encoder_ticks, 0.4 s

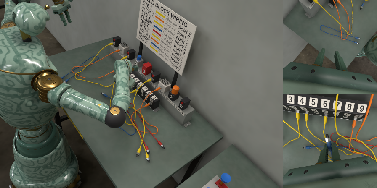R joints 95 66 -81 121 114 -100 65, 467 -275 980, 22 9 -97, 37 -93 0, 13. L joints 110 77 -73 118 150 -115 21, 411 311 1115, 16 -30 -94, -89 -45 -1, 32. Torso joints 287. Base. Camera -125 -1019 1937, 49 51 -71, 79 -60 12
3124,2794,1128,3428,3343,906,2790,13,3301,2926,1220,3396,3753,745,2288,32,287,0,0,2048

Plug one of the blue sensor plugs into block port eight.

3051,2758,1095,3282,3208,976,2905,0,3301,2926,1220,3396,3753,745,2288,32,287,0,0,2048
